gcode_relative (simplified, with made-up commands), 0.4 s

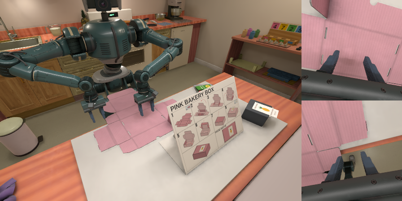R 367 -244 861, 14 1 -99, -2 -100 -1, 45. L 476 4 867, 21 0 -98, -2 -100 0, 61. Base. Camera 1007 -310 1426, -66 42 -61, 55 84 -1

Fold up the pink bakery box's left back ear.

T1 G91 G1 X-0.6 Y0.3 Z-36.6 A0.0 B0.0 C0.0 S33.8
T2 G91 G1 X0.1 Y-0.1 Z-41.0 A0.0 B0.0 C0.0 S70.3
